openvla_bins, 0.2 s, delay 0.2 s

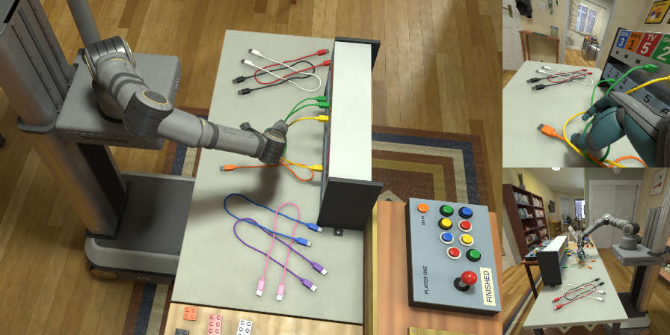R 47 -94 1440, -36 14 92, 71 -60 37, 17, tips 13 19 104, 13 60 105, 6 37 62. Base. Camera 1262, 0 -52 -86

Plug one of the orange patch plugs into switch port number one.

116 126 148 128 131 128 7 128 132 127 129 124 127 128 128 128 128 128 128
